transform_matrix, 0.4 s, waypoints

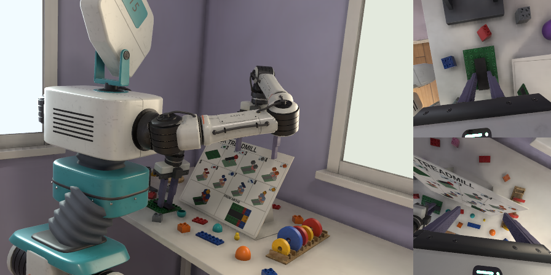R 474 -284 265, 0 0 -100, 0 -100 0, 128. L 378 21 24, 5 20 -98, 97 -24 0, 31. Base. Camera -829 -948 584, 82 54 -19, 57 -82 7
right matrix: 1.000 0.000 0.001 0.474 0.000 -1.000 0.000 -0.284 0.001 0.000 -1.000 0.265; gripper: 0.128
left matrix: 0.231 0.972 0.052 0.378 0.952 -0.237 0.195 0.021 0.202 0.004 -0.979 0.024; gripper: 0.031
base: 0.000 0.000 0.000

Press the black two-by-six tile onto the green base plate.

right matrix: 1.000 0.000 0.000 0.474 0.000 -1.000 0.000 -0.284 0.000 0.000 -1.000 0.264
left matrix: 0.232 0.971 0.051 0.378 0.952 -0.237 0.195 0.021 0.202 0.004 -0.979 0.023; gripper: 0.046
